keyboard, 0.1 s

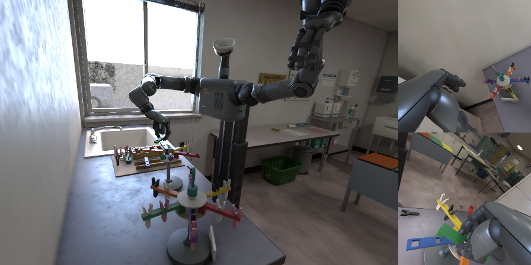R -162 300 909, 5 100 -2, 97 -5 -25, 12, tips 16 31 124, 25 60 125, 6 61 124, -14 43 56. L 281 -44 553, 0 100 0, 73 0 68, 96, tips 17 13 122, 29 -106 123, 6 -107 125, -18 -107 121. Base. Camera 535, 2 28 96, 100 -6 0

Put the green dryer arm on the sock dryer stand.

R> a2 r1 s26 e5 x12 thumb 1 0 0
